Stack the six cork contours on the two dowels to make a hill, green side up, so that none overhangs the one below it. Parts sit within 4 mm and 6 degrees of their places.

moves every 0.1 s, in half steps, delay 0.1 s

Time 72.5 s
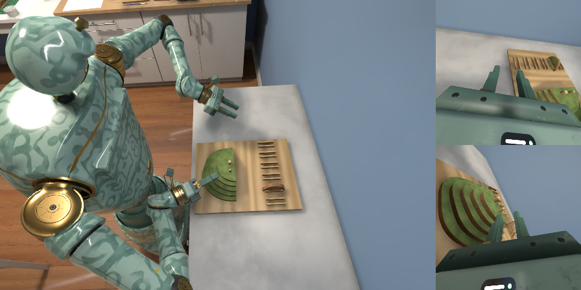C559 R490687329585511551527407475028e468652240 L513679394586548483482497402036e437631469

R524486459527512523504 L524504429500474502500
R524488457527512523500 L524504429502476506500
R524488457527512523504 L524506429502480508500
R526490455527512525500e480466459 L524506427503484510500
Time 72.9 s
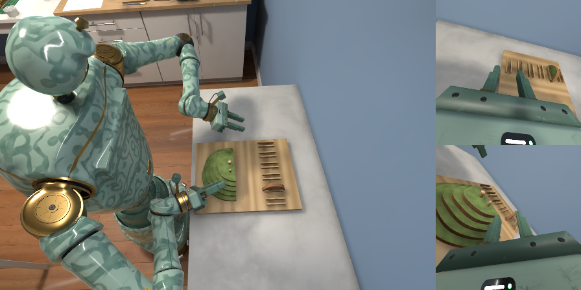C559 R496685320587516546539420454036e464647231 L518680378586551499501497400036e457640452

R526490451525512525500 L522508427503486514500
R523492447525512523500 L522508427503490516500e547508409
R523492445525514525500 L522506425503494518500e542498414
R523492441525514525500 L522506425501496520500
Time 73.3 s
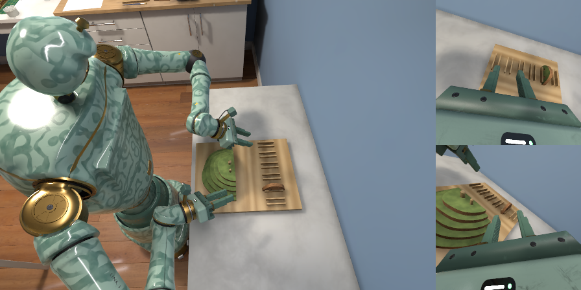C559 R501683309588524542547440436036e458640221 L524682362580560508510500401036e470645432

R521492437523512525500 L522510425501498520500
R519494433523512525500 L522510425499502522500
R516496429523514525500 L522512425499504524500
R516496427523514527500 L526514425497506524500
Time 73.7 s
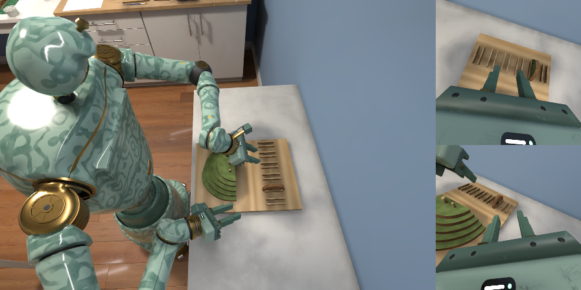C559 R506682295586534538549462422036e447632211 L529684346569572509511502401036e476644414

R514496427523512527500 L526516425495508522500
R513494433523512525500 L529518432495510520500
R509496443521512525500 L529522442497508518500
R506496458517510523500 L528528459497506512500
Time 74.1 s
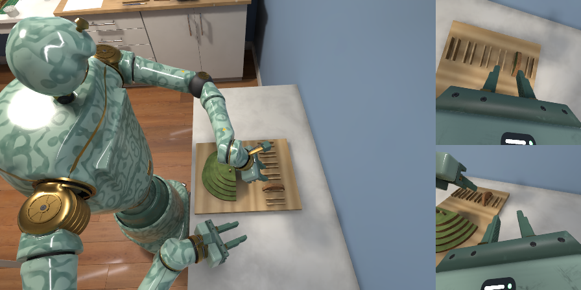C559 R509681280582544537546487412036e432625204 L535689330556583505506502400036e478642397

R505496472515508519500 L527530475496504506500
R503496486 L517520489
R502498494502502504500
L502500502
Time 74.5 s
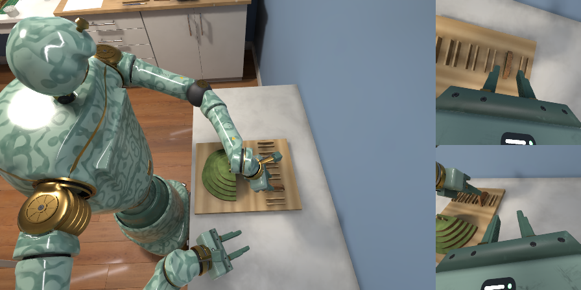C559 R510681274578550537543500410036e426623202 L540694325552586503504500400036e477643388

hold
hold
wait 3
R498498502 L500498502
hold
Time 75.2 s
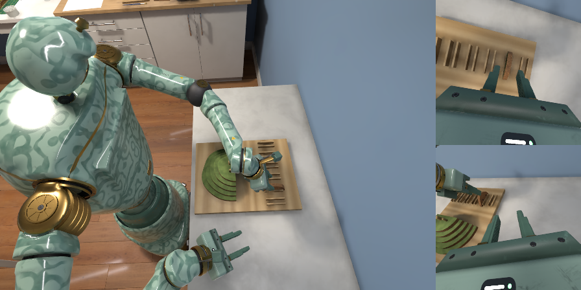C559 R510681274578550537543500410036e426623202 L540694325552585502504500400036e477643388

hold
hold
L512520501
L526542503
L528544503
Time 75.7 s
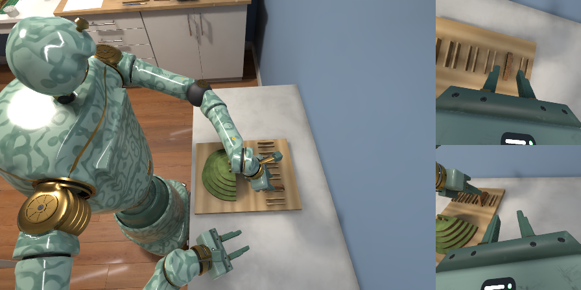C559 R510680274578550537543500410036e426623202 L541695325552585502504500400036e477643387

L522534501
L510518501
hold
hold
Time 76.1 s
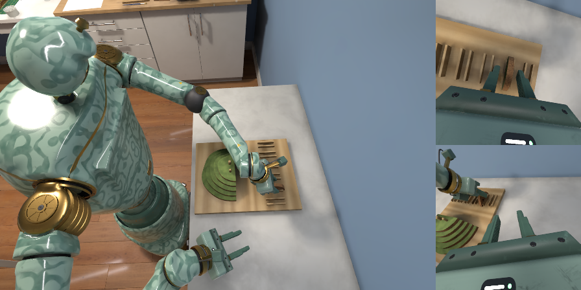C559 R510680274578550537543500410036e426623202 L546703326552585502504500400036e475646383

L500500502500500500464
L500500500
hold
hold
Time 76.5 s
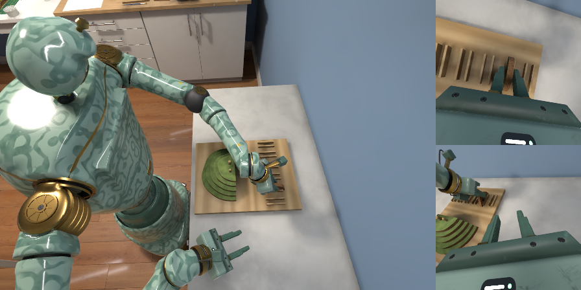C559 R510680274578550537543500410036e426623202 L546703326552585502504500400012e475646383

L500494500
L500478500
L500462502500502498500
L500450502500510492500
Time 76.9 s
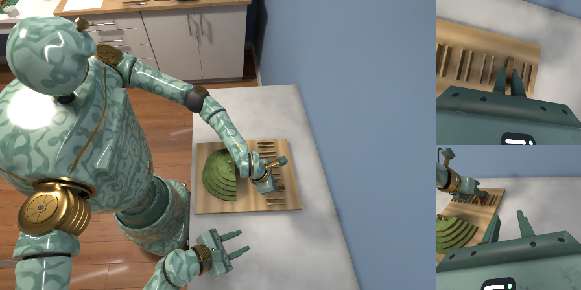C559 R510680274578550537543500410036e426623202 L546701326552585502504500400011e475645383

L500444504501518486500
L498448508503526482500
L495458510503528478500
L493464510505530478500
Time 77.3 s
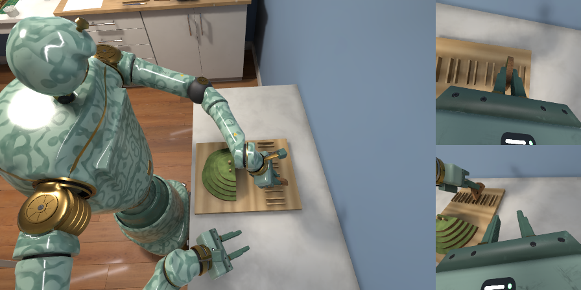C559 R510680274578550537543500410036e426623202 L546690327560580496491502400011e478642392

L493470512507530480500
L491474512507530482500
L489478513507530482500e501488552
L487480513509530482500
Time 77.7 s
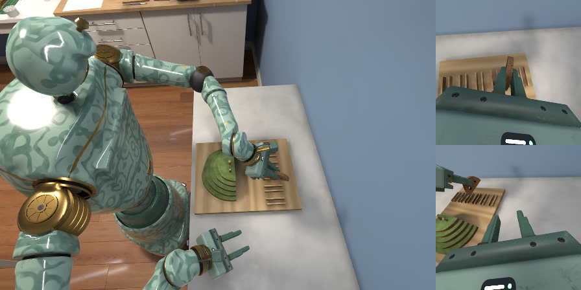C559 R510680274578550537543500410036e426623202 L544683329569570485470510405011e478641405

L485484513513530481500
L485486515515530481500
L483486515515530483500
L481488515515528483500
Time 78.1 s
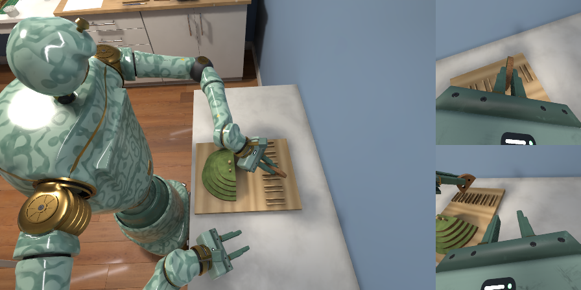C559 R510680274578550537543500410036e426623202 L542680332574563476453522414011e478638415

L479490515517526481500
L479492515519526481500
L477492515521524481500
L475494515521522481500
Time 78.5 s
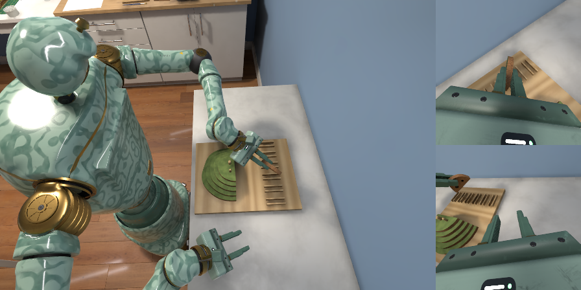C559 R510680274578550537543500410036e426623202 L537678335576556467440541432011e476636423

L475494513521520481500
L473496513521520479500
L473496513523518477500
L471496514523518477500
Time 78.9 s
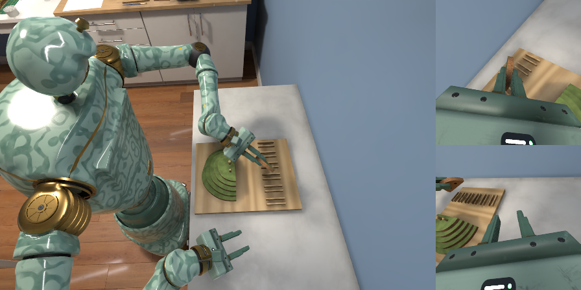C559 R510680274578550537543500410036e426623202 L531677338578550463438561450011e475634428

L471498514523516475500
L469500512521514475500
L466500510519514473500
L464500508519514471500
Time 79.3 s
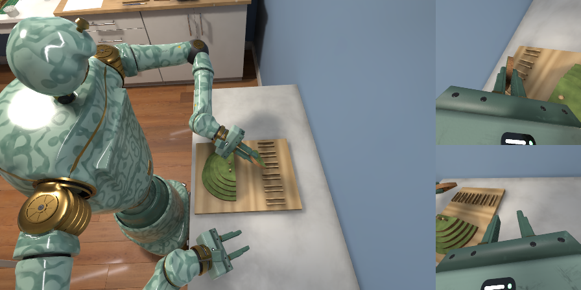C559 R510680274578550537543500410036e426623202 L525676341582542461446578470011e473634432

L462502508519512471500
L460504506519510471500
L456504504516510469500
L454508500514510467500
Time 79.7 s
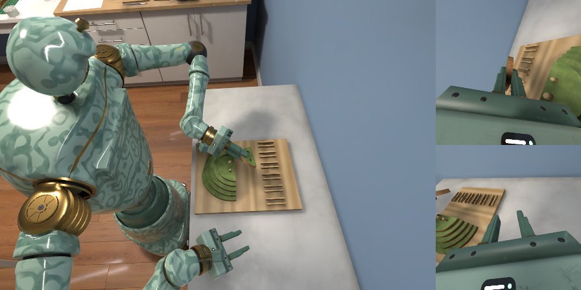C559 R510680274578550537543500410036e426623202 L517677343586530458462592487011e471637434

L450514499512510467500
L450520495510510469500
L452528494509508474500
L466536494505506482500
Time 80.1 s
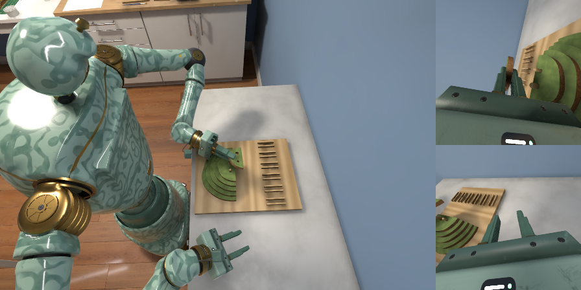C559 R510680274578550537543500410036e426623202 L506680342588513454484599499011e469645434

L478538495
L490524497500500496500
hold
L500502500
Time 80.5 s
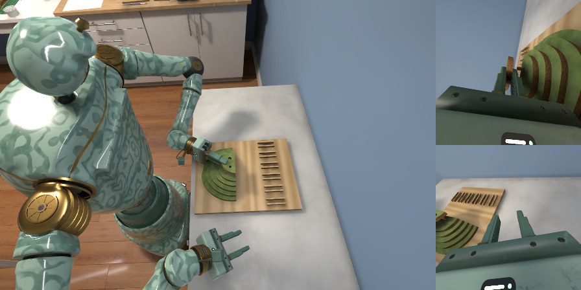C559 R510680274578550537543500410036e426623202 L500687341587506452494600502011e467652431

hold
hold
hold
L498506502
L498514502
